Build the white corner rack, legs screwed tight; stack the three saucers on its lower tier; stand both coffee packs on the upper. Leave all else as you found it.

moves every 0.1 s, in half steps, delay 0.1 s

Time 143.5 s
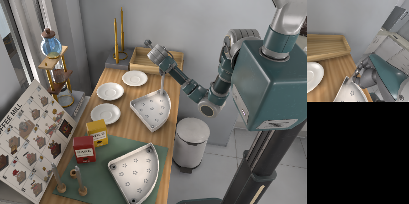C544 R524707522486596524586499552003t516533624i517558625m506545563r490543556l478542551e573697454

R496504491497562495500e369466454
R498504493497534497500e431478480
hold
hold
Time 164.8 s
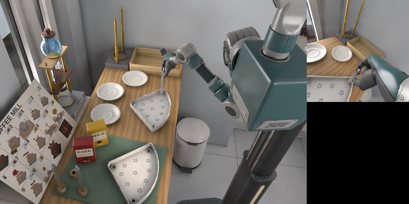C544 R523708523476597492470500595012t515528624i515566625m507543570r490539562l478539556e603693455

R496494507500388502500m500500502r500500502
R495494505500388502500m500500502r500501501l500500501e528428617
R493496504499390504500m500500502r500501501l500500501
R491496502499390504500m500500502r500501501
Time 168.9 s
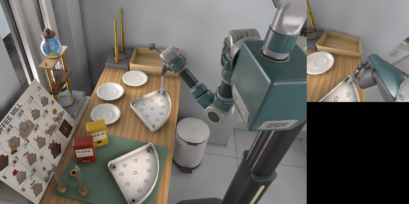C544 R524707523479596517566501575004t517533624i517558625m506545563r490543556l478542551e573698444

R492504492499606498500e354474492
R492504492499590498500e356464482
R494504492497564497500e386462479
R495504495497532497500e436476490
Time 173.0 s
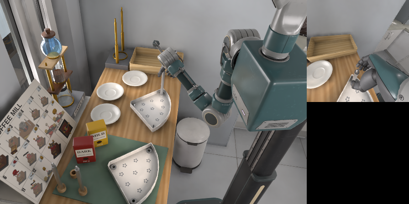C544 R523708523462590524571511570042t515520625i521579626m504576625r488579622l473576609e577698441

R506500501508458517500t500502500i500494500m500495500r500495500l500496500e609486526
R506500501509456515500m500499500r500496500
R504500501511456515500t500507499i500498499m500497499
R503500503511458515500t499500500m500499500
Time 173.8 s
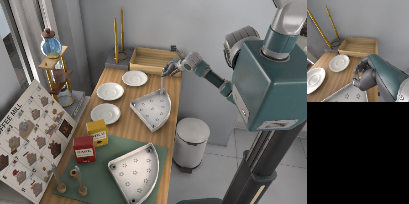C544 R523708523436577503516510598027t515526624i521568625m504569626r488569622l473571609e614690448

R501502504511456515500
R499500504509458515500
R499500504509460515500
R499500504509464513500
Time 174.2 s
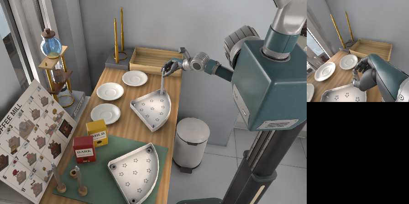C544 R523708523430571487486504599029t515525624i521569626m504569626r488569622l473571609e629679457

R500500502506476508500
hold
hold
hold
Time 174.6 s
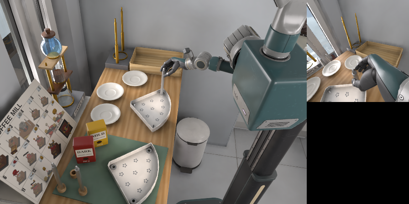C544 R524709524430568479472500596029t515525624i521569626m504569626r488569622l473571609e636669468

R499498498
Rt500502500i500496499m500496499r499497500l500498500
Rt500504500i500494499m500494499r499495500l500495500
Ri500494500r500495500
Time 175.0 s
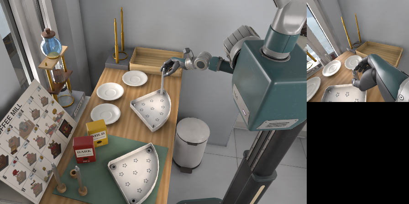C544 R524708523429568479472500596025t515526624i521566625m504566625r487567622l473570609e636669468

R499500498t500504500m500495500r500494500l500495500
Rt500499500i500496500m500496500r500494500l500495500
Ri500495500m500496500r500494500l500495500
Ri500495500m500495500r500494500l500495500
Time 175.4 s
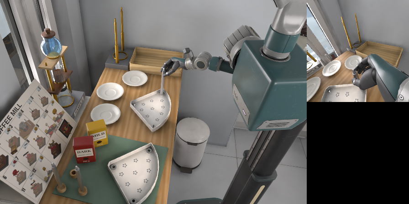C544 R524708523429568479472500596018t515528624i521561625m504561625r487561622l473564609e636669468

Ri500495500m500496500r500494500l500494500
Ri500495500m500496500r500494500l500495500
Ri500495500m500495500r500495500l500494500
Ri500494500l500495500
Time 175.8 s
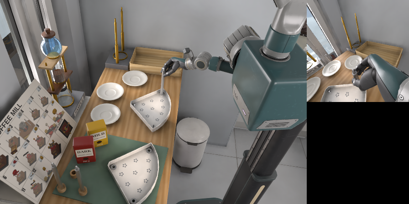C544 R524708524430568479472500596014t515527624i521556626m504555625r487553622l472557609e636669468

Ri500499499m500495500
Rt500510499i500494498m500499499r500497500l500496500
Rt502525492i499487494m500495497
Rt504538484i498479490m501492495
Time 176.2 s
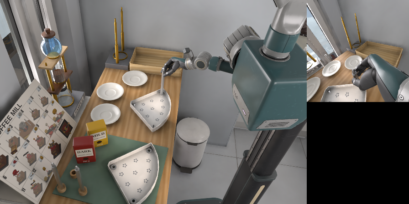C544 R524708524430568479472500596011t515528624i521554626m504553625r487550622l472552610e636669468

Rt505539481i498477488m501489494
Rt505539481i497474487m501487493r500498499l500498500e503492513
R498498500m500486493e509474531
Re514456549
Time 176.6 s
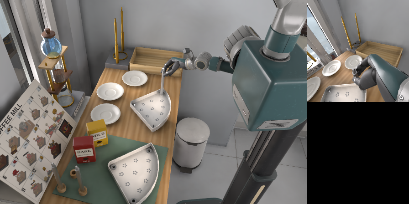C544 R524709523430568479472500596008t515531624i522554626m505554625r487548622l472550610e636669468

R498498500r500499500e515446555
R498498500e509448554
Re506450551
Re502452548
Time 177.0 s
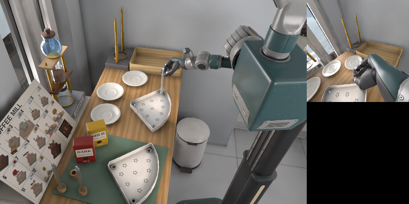C544 R524708523430568479472500596007t514531624i522554626m502553625r487547621l472549610e639660477

Re499454545
Re495458542
R499498498e496468532
Re497482520
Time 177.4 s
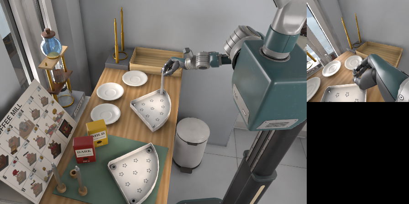C544 R524709523430568479472500596007t514531624i522554626m502553625r487547621l472549610e640651485

R499498498500508500500
R499498496500520500500
R500500492500538500500e493578432
R501502488500554500500e475608403
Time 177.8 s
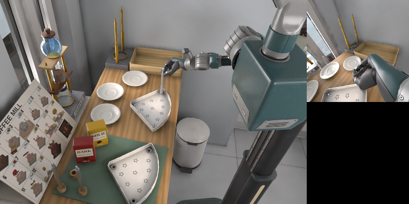C544 R524708524428568489485500599007t514531624i522554626m502553625r487547621l472549610e639657480

R498504485498564500500e454618396
R494508482498566500500e435608413
R492510482498562500500t507538481i497473486e434578452
R490512481498554500500e441552487
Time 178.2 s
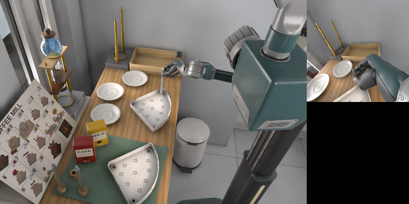C544 R524708523430568521529500596007t514533623i522555626m502555626r487547621l472549610e629678462

R490512483498546500500t507536482i497471485m503484491e446536509
R491512485498542500500e447530513
R491512487498540500500t508534484e445528515
R488510489498538500500e438530507
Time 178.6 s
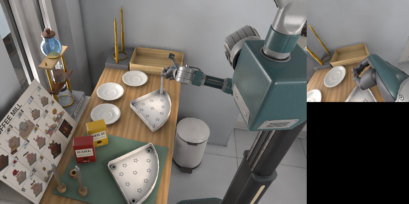C544 R524709522439568542557500582008t515534623i522556627m508556626r487547621l472549610e619684464

R488508491498538500500e434536493
R488508491498538500500e426538481
R488508491498538500500e425536477
R488508491498540500500e423530478
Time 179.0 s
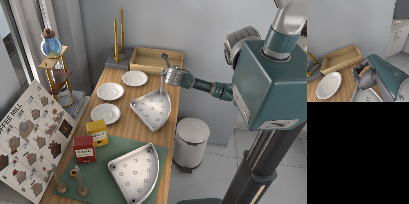C544 R524709522452567557577501564008t515534623i522557627m509557626r487547621l472549610e605691461

R490510491499540498500
R490510491499540498500
R490510491499530498500e435520473
R491510494498516500500t508533484m496480489
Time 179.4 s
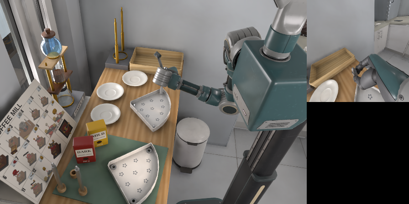C544 R523709522469567567591500542007t514535622i522557627m510558627r487547621l472549610e591696456

hold
Rt510531485i497467483
hold
R499500498500500500500m503482490
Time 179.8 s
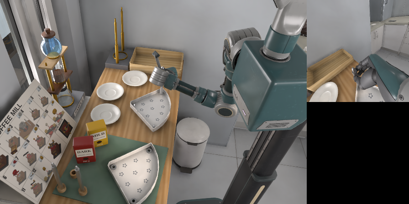C544 R523708522470567568592501539006t514536622i522558627m502556626r487547621l472549610e589696455

hold
hold
hold
hold
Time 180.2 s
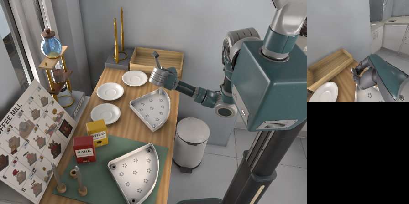C544 R523709522471567568592501539007t516535623i521557627m506555626r487547621l472549610e589696455

Rt507531486i498471486
R499502498t504516495i499484494m499492496
R499506498498500500500t500500499i500501500m500501500
R499508498t500499500r500501500l500501500
R499508498t500498500i499501500m501502500r500502500l500502500
Rt500498500i499501499m501503500r500503500l500503500
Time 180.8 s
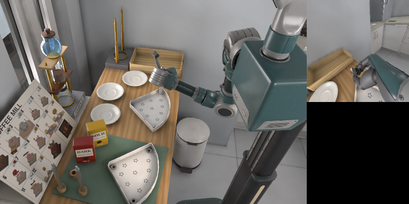C544 R523709521471568567592501539010t516533623i522560628m506556626r487547621l472550610e589696454

Rt500497500i500502499m501504500r500504500l500504500
R500500498500498500500t500492500i499511498m500511499r500510500l500512500
Rt499487501i499518498m498514499r500520500l500521500
Rt499485501i500517498m499512499r500524501l500520500
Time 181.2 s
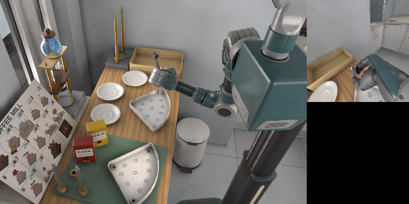C544 R522710521470568567592501540022t516528623i521566626m507564626r487554621l472558610e589696454

Rt499491501i500508499m499510500r500517500
Rt500497501m498505500r500510500l501509499
hold
Ri500499501
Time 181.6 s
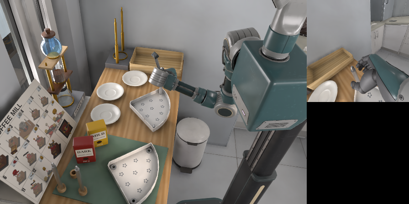C544 R522710521470568567592501540045t515517624i521577625m505576625r487575622l472576609e589696454

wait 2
Ri500499500
hold
R503494497
R503486495
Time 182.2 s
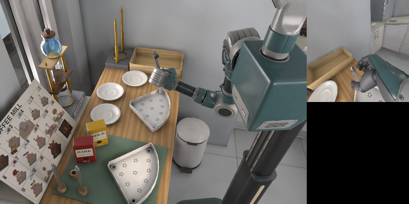C544 R522710521470568567592501540044t515517625i521576626m504576625r487576622l473579609e589696454

R504476491500498500500
R507464487500490500500
R510452484500480500500
R512444485502470500500e553486520
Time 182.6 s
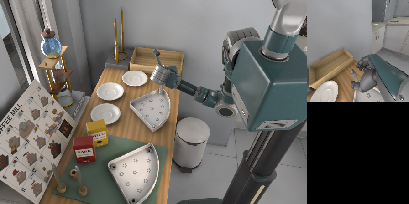C544 R523703519466568564589501546044t515517625i521576626m504576625r487576622l473579609e593696455

R514440485502464500500e563480526
R511456488500470500500
R506478493500484500500
R499494496
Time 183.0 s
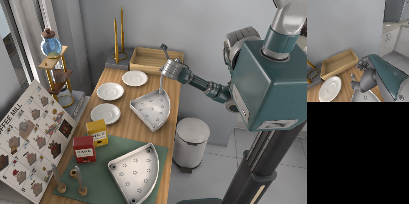C544 R525695517454568557579501562044t515517625i521576626m504576625r487576622l473579609e601693458

hold
R499500498
hold
hold
R502500499
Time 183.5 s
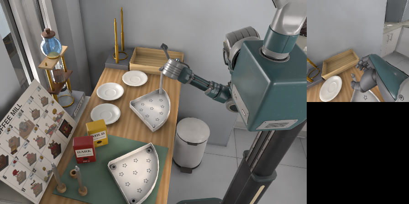C544 R525694517454568557578500562044t515517625i521576626m504576625r487576622l473579609e602693459

R504502499
hold
hold
R500498498
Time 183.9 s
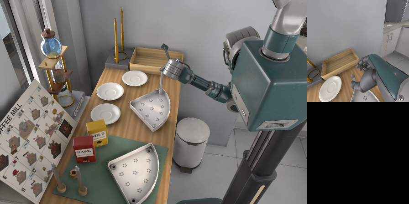C544 R525695517454568557578500562044t515517625i521576626m504576625r487576622l473579609e603693458

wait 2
Rt500496501i500505501m500495497r500499499
Rt500487501i498515501m501479485r501484493l501492500
Rt500477500i496522500m501472470r502470476l504475491
Rt500475498i495522498m502474456r502467458l506462471
Rt500482497i496516497m501488468r501478457l505468457
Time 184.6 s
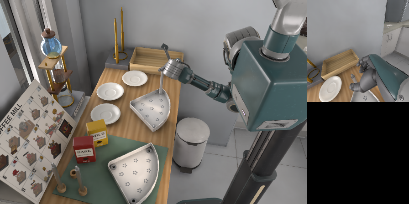C544 R525695517454568557578500562057t515501626i518594627m505551603r490553607l475562605e602693458

Rm501496483r500494471l502486462
Rm500499494r500499486l500498478
Rm500499495r501500494l500500494
Rm500500496r501500498l501500498
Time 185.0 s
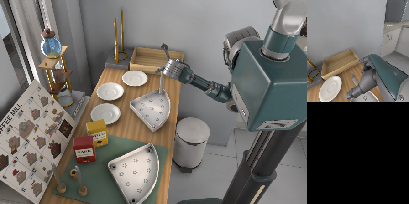C544 R525695517454568557578500562071t515488623i515604624m506543577r489540569l478539562e602693458

Rr501500498l501500498
R499500496t500506502i500498501
R479498484498490500500t500512501i500493501r500500499l500501499
R453496467495476497500t500516501i500488501e484502514
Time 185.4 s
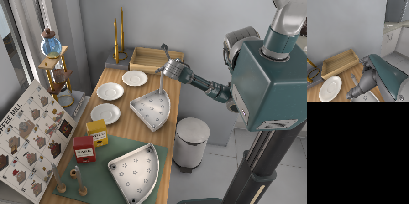C544 R524695516453569556577501564065t515493624i515602625m506544574r490540566l479539560e602693458

R427490446493464494500i500487500e474502522
R414490433492454492500t500510500i500488500e467502525
R407488421492448490500t500512500i500488500e463502524
R409486413495444488500t500513500i500487500e459502525
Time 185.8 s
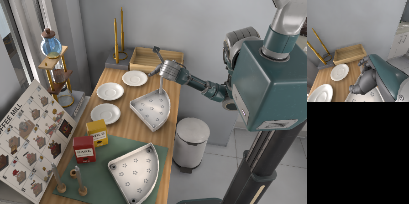C544 R510693505444573540559501581044t515506624i515587625m506544574r490540566l479539560e598693462

R412484407497442489500t500508500i500492500m500500499r500500499l500500499e458500526
R419486405497440489500t500498500i500499500m501500500e457498524
R425486405497440489500t500501500i500498500e457496524
R430488404499442489500t501510498i501488498m500500499e453496521
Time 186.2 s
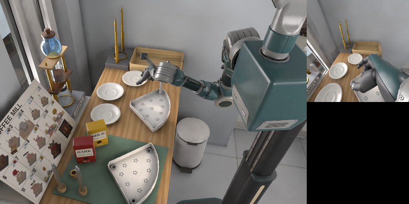C544 R492691486440579515523499597032t515514625i515579625m506544574r490540566l478539559e588693466

R434490403501442490500t500500499i500499500m499500500r500500501e451496521
R436492401501442490500t500502500i500498500e448494518
R440492402499442489500t499497501i499505501m500500501
R440494402501442490500
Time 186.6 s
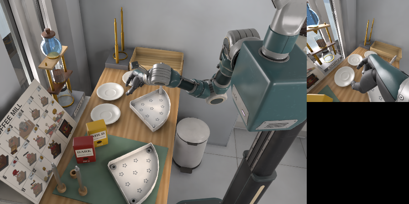C544 R479690465446583492483498599027t515517624i516574625m506543574r490540566l478539559e578693470

R442498403501440490500l500500501
R443498401502440490500e437488511
R447498402504442491500e435484510
R447498402506442491500
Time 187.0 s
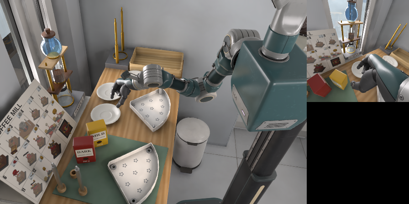C544 R468690445459588474445499584027t515517624i515576625m506543574r490540566l478539560e566691471

R449498402506442493500
R450498403506440493500
R453498401508442494500
R453498401507442496500
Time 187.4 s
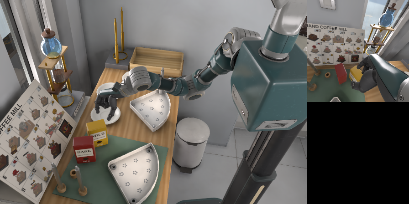C544 R458690426477591466416500555027t515517624i515576625m506543574r490540566l478539560e552688470

R453496399507442496500
R455496400507440498500
R458496398509442498500
R462498399508442500500
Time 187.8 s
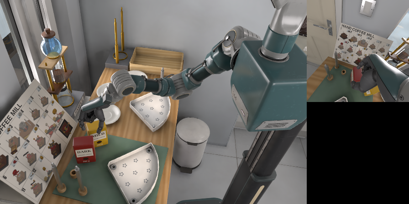C544 R450690406494594466401500517027t515517624i515576625m506543574r490540566l478539560e537683465

R464498400508442500500
R467500403506444500500
R473508413506450501500
R480520425503456503500
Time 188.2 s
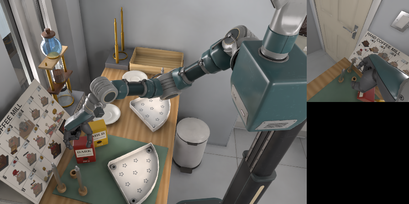C544 R443690387507596472402501478027t515517624i515576625m506543574r490540566l478539560e524676457

R487536447503468503500
R494546467501480502500
R500538484
hold
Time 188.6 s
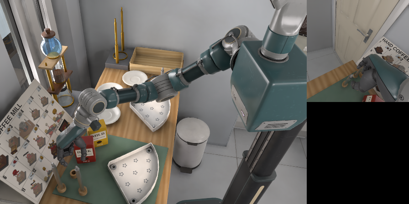C544 R440699378511597477409501459027t515517624i515576625m506543574r490540566l478539560e519673450

hold
hold
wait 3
R501498496
hold
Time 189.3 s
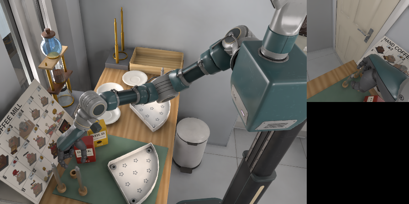C544 R440699378511597476409500459027t515517624i515576625m506543574r490540566l478539560e519673450

hold
hold
hold
Re506510483
Re515520467
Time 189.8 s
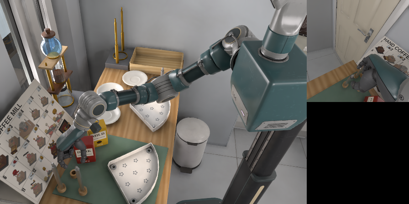C544 R440699377511597476409500459027t515517624i515576625m506543574r490540566l478539560e519673450

R505500497e519524457
Re515514467
hold
hold
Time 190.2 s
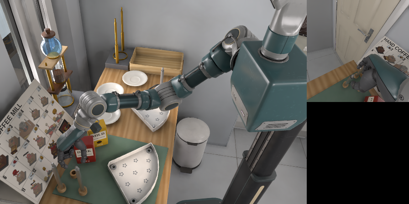C544 R440699377511597476409500459027t515517624i515576625m506543574r490540566l478539560e523677443

hold
R502500499
hold
R503500497t500503500i500498500
R506512493t500506500i500495500e498500508
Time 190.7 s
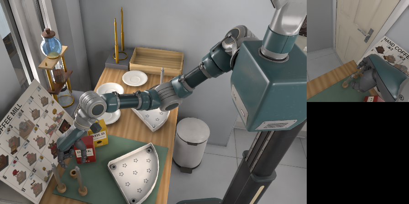C544 R440699377511597476409500459027t515518624i515576625m506543574r490540566l478539560e523677443

R509528490500498500500i500495500e498498516
R509538490t500505500i500495500e497496522
R506538491t500504500i500495500e497494522
R503532495t500504500i500495500e495494519
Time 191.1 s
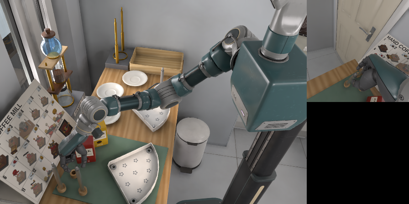C544 R441705376511597476409500458018t515524625i515571626m506543574r490540566l478539560e523677445

R502526499t500505500i500495500e496494516
R502514499t500505500i500494500e495492511
R502506499t500505500i500494500e493492511
Rt500505500i500494500e494494507
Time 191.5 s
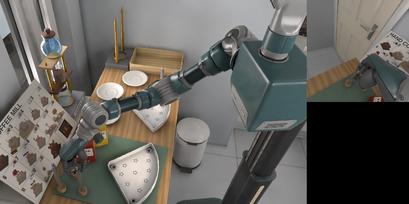C544 R441709376511597476409500458010t515529625i515564626m506543574r490540566l478539560e522676449

Rt500505500i501494500
Rt500505500i501494500
Rt500503499i500496499
Rt501509497i501491497m500500498r500501498l501500498
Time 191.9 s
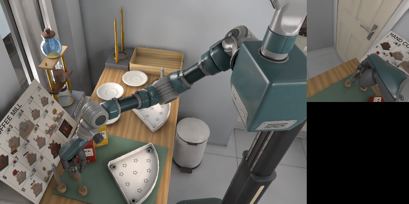C544 R441709376511597476409500458005t515532625i516560626m506544574r490540566l478539560e521675450

Rt501515495i502486494m500500497r500500497
Rt502517494i503485494l501500497
Rt502517494i503484494m500500497r500500497l501500497
Rm500500497r500500497
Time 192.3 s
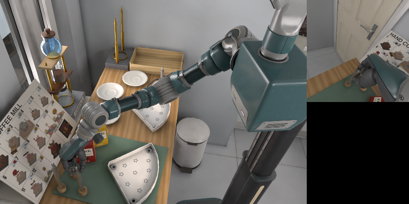C544 R441710376511597476409500458003t515533624i516559625m506544572r490540564l479539557e521675450

R503494497m500500497r500500497l500500498
R503486497t502516495m500500497r500500497l500500498
R502474499
R502460499m500500497r500500497l500501498
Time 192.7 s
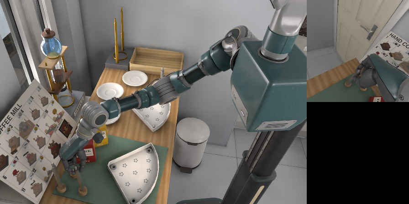C544 R441708376511597476409500458003t515534624i516559626m506544568r491540560l479539555e521675450

R503450503
R507444512500498500500m500500497r500501498l500501498
R512448528500496500500
R520460544500494500500m500501497r499501499l500501498
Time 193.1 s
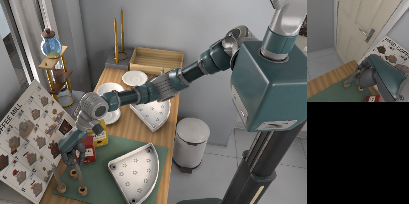C544 R442697378511597476410500457003t515534624i516559626m506544565r491541558l479541552e519673453

R529476565499492498500
R538488584499490498500r499501499l500501499
R542496602500488500500
R550500612500486500500
